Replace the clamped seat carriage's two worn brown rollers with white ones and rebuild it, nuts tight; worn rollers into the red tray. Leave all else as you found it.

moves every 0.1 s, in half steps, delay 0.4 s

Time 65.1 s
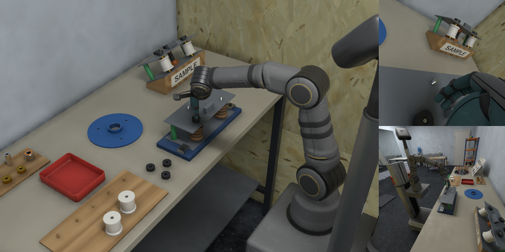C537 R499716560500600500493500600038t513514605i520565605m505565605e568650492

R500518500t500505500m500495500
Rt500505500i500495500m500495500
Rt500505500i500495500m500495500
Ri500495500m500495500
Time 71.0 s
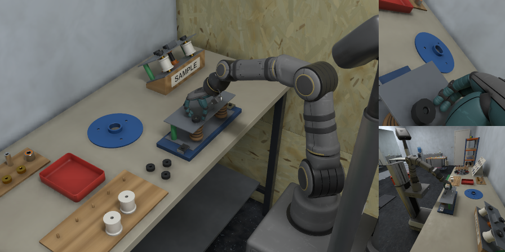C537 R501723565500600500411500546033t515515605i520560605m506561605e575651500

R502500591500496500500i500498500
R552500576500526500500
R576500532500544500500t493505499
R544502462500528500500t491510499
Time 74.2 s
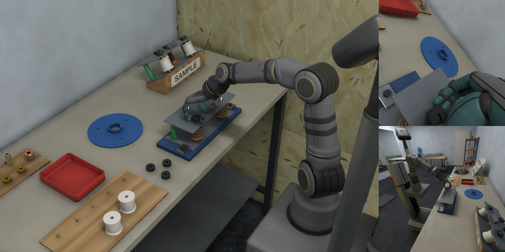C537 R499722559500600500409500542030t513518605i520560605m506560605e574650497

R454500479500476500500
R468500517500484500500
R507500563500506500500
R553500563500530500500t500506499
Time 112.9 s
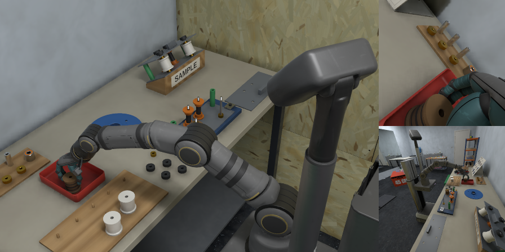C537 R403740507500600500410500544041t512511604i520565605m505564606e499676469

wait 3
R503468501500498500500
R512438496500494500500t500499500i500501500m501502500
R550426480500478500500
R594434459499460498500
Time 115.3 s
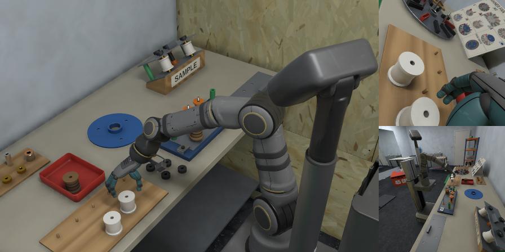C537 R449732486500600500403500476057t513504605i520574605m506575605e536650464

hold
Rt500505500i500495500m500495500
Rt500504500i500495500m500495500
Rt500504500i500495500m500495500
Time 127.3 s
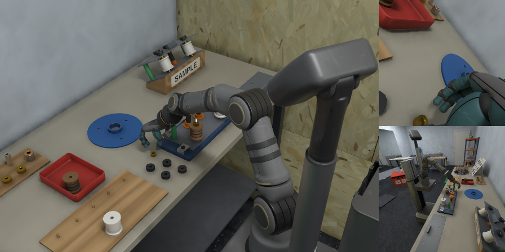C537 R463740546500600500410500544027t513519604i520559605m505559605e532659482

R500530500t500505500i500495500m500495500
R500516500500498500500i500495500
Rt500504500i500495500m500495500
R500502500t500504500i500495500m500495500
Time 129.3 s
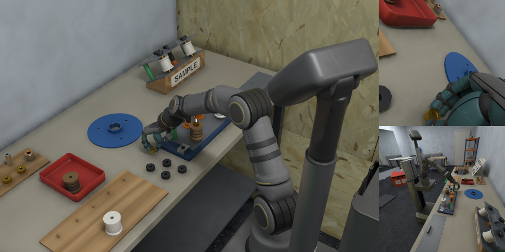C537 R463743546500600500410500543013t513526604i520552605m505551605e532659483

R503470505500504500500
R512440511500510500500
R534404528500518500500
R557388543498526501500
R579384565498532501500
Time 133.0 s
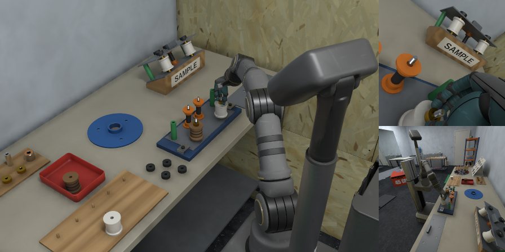C537 R522727592498600498459501591016t513524605i520553605m505552605e542665494

Rm500502500
hold
hold
hold
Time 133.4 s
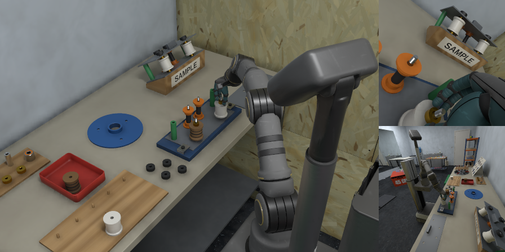C537 R522727592498600498459501591025t513520605i520557605m505557605e542665494

R500474500
R497448495500498500500
R479428473500492500500
R460426445500482500500t500499500i500501500m500501500
R438442414502472499500
R425464392502464499500
R416488378503460498500
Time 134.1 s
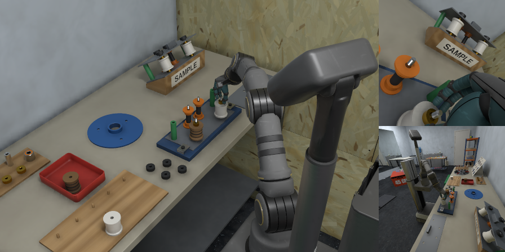C537 R522724592498600498459501591026t513520605i520559605m505559605e542664493

R413502375503460498500
R421514387502466499500
R434520405502472499500
R457520438
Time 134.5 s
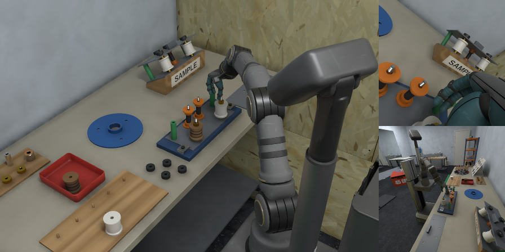C537 R515715582499600498448501586027t512519605i520559605m505559605e542658485

hold
hold
hold
hold
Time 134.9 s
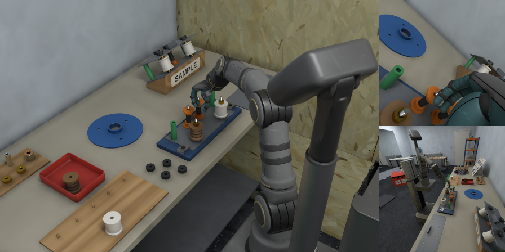C537 R503716564500600500433500574028t512519605i520559605m505559605e543652473

hold
R500518500
R500538500
R498554501
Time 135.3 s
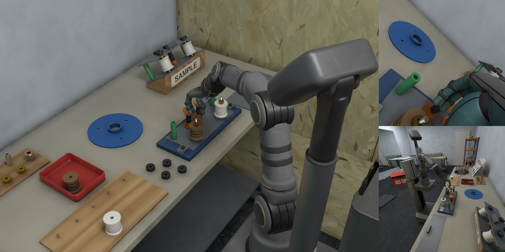C537 R500717560500600500430500572028t512519605i520559605m505559605e543651471

R498554501t500504500i500497500m500497500
R498540501t500506500i500495500m500495500
R500524500i500495500
Rt500505500i500495500m500495500
Rt500505500i500495500m500495500
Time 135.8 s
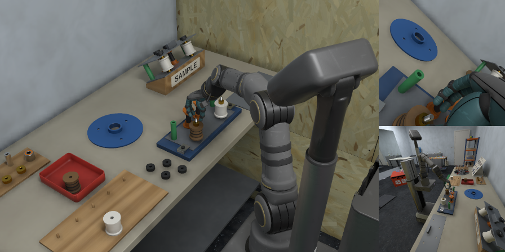C537 R500721560500600500430500572028t512519605i520559605m505559605e543651472

Rt500505500i500495500m500495500
Rt500502499i500499499m500499499
Rt501506498i499498499m500498499
Rt501511496i499496498m500497498
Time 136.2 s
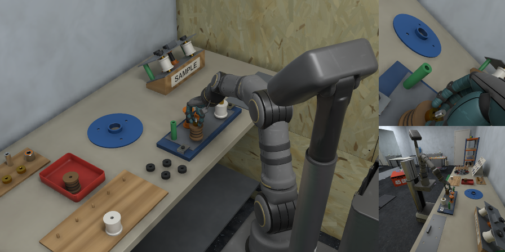C537 R500727560500600500430500572017t513525605i520554605m505555605e542652473

Rt501512496i499495498m500495498
R500498500i499494499
R498486501
R498472501t501510497
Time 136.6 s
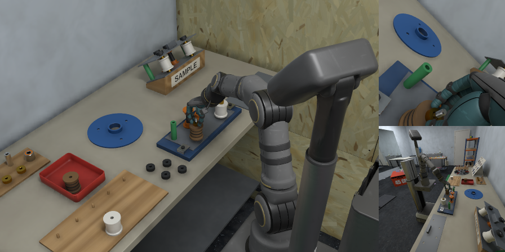C537 R500727560500600500430500572014t513526605i520553605m505553605e542652473

R498454501i499494498
R500442500
R500452500
hold
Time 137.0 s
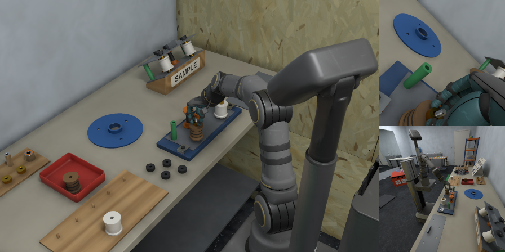C537 R500726560500600500430500572013t513527604i520553606m506553605e542652473

hold
hold
hold
hold
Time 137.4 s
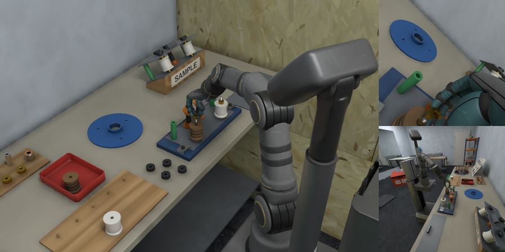C537 R500719560500600500430500572013t513527604i520552605m506553605e543651471

R481480494500496500500
R457468484500490500500
R418476467500482500500
R385502453498476501500
R368538446498470501500
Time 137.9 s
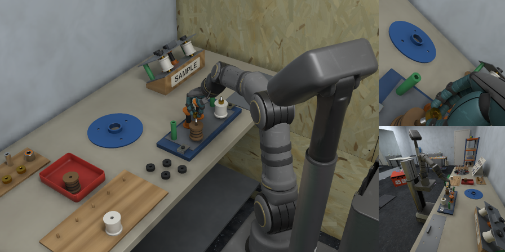C537 R500718560500600500430500572013t513527604i520552605m506553605e543651471

R365568445500468500500
R376598447500466500500
R390616454500468500500
R417628465500472500500
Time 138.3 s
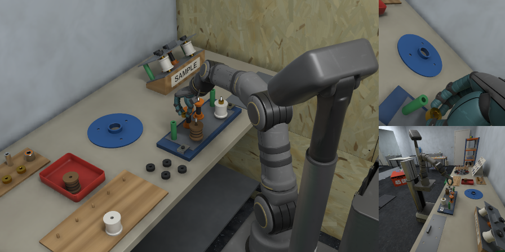C537 R488715555500600500424500565013t513527604i520552605m506553605e541651470

R444626476500476500500
R468606486
R485578493t500508498i499496499m500496498
R496546498t500503500i500499500m500499500
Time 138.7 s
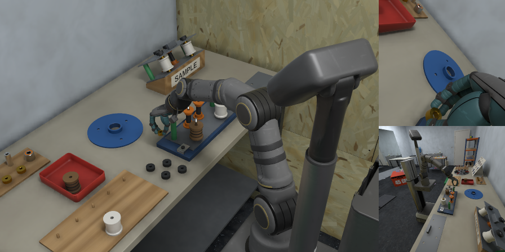C537 R469729548500600500414500551013t513527604i520552605m506553605e535654476

Rt500499500i500501500m500501500
Rt500499500i500501500m500502500
Rt500498500i500502500m500502500
Rt500498500i500503500m500503500
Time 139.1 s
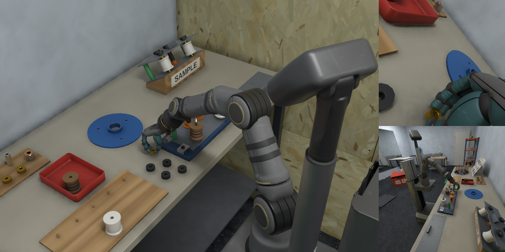C537 R463745545500600500410500544013t513527604i520552605m506553605e532660483

Rt500496500i500505500m500504500
hold
hold
Rt500498500
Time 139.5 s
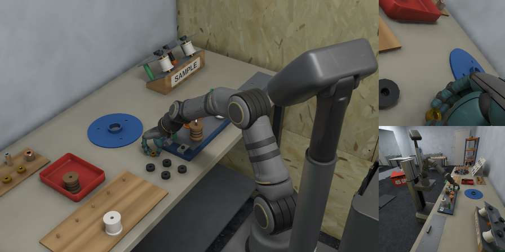C537 R463747545500600500410500544018t512524605i521554606m506555605e531661485

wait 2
R501474502i499500500
R504448502t500498500i499501500m500502500
R518414509t500492500i500507500m500507500
R537392515t500487500i500513500m500513500
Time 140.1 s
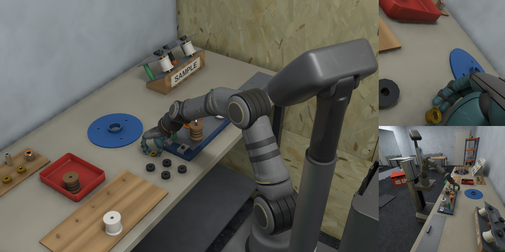C537 R463747545500600500410500544026t512520605i521559606m506559605e532661485

R561384525t501486500i500514500m500514500
R582386533
R596396540
R610408546
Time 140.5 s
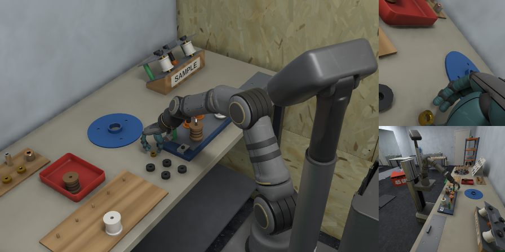C537 R464741545500600500410500544029t512518605i520560606m506561605e532659482

R620426550t500499500
R623446551
R610480546
R587510537
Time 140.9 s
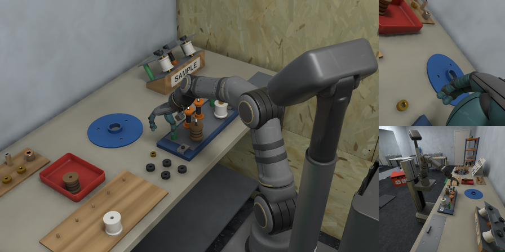C537 R474724550500600500410500544056t513505605i520574606m506574605e538654477

R555522523
hold
hold
hold
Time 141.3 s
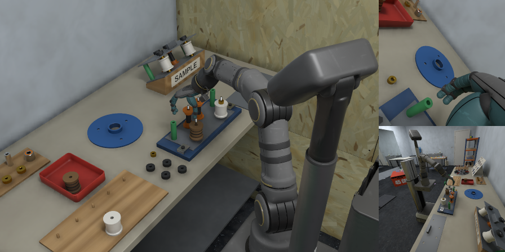C537 R493714557500600500410500544057t513504605i520574606m506574605e543653476

hold
hold
R501520502
R501540502
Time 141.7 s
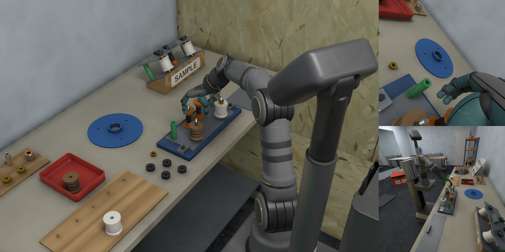C537 R499717560500600500410500544057t513504605i520574606m506574605e545654477

R501562502
R499570503
R498570501
R498562501t500502500i500499500m500497500
R499544498t500505500i500497500m500495500
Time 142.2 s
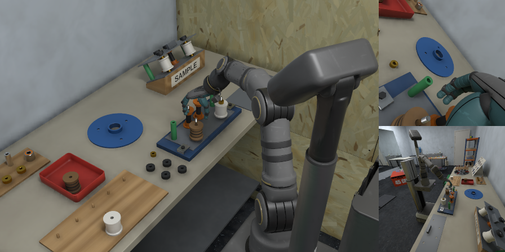C537 R500719560500600500410500544057t513504605i520574606m506574605e545654478

hold
R500510500t500504500i500497500m500495500
Rt500504500i500497500m500495500
Rt500504500i500496500m500495500
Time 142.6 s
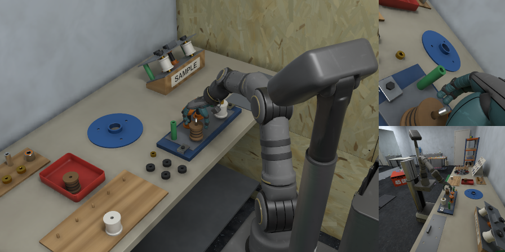C537 R500730560500600500410500544057t513504605i520574606m506574605e544656481

Rt500504500m500495500
Rt500504500i500496500m500495500
Rt500504500i500495500m500495500
Rt500504500i500495500m500499500
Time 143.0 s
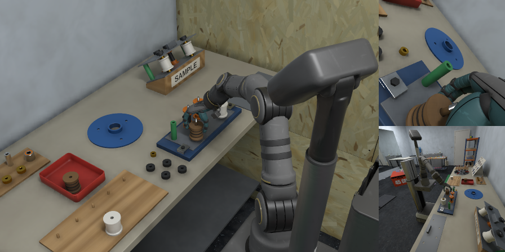C537 R500733560500600500410500544047t513509605i520571606m506568605e544656482

Rt500499500i500494500
Rt499500500i500498500m500499500
Rt500505499i500497499m499495499
Rt500511498i500495499m499494498
